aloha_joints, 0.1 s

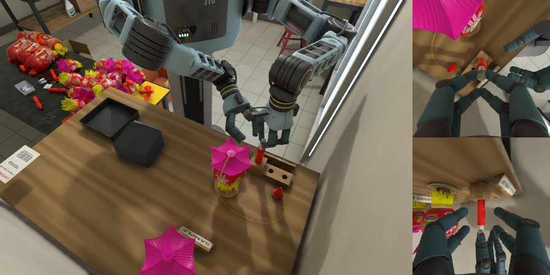R joints 100 -10 -126 113 27 -90 44, 430 82 898, 88 15 -44, -17 99 0, 42, tips 19 -30 131, 19 29 131, -19 29 131, -19 -29 131. L joints 77 31 -73 93 -102 99 -125, 501 111 945, 3 -1 -100, -100 7 -3, 8, tips 19 12 130, 19 -12 131, -19 -7 130, -19 4 130. Torso joints 672. Base. Camera 849 -162 1465, -61 15 -78, 26 97 -1
[1.350, 0.548, -1.270, 1.626, -1.772, 1.736, -2.184, 0.07, 0.019, 0.012, 0.130, 0.019, -0.012, 0.131, -0.019, -0.007, 0.130, -0.019, 0.004, 0.130, 1.737, -0.174, -2.205, 1.979, 0.477, -1.570, 0.765, 0.38, 0.019, -0.030, 0.131, 0.019, 0.029, 0.131, -0.019, 0.029, 0.131, -0.019, -0.029, 0.131, 0.672, 0.000, 0.000, 0.000]

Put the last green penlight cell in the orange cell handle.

[1.349, 0.544, -1.274, 1.620, -1.776, 1.733, -2.185, 0.00, 0.019, -0.003, 0.123, 0.019, 0.014, 0.116, -0.019, 0.016, 0.117, -0.019, -0.020, 0.115, 1.738, -0.175, -2.206, 1.979, 0.478, -1.570, 0.764, 0.38, 0.019, -0.030, 0.131, 0.019, 0.029, 0.131, -0.019, 0.029, 0.131, -0.019, -0.029, 0.131, 0.672, 0.000, 0.000, 0.000]
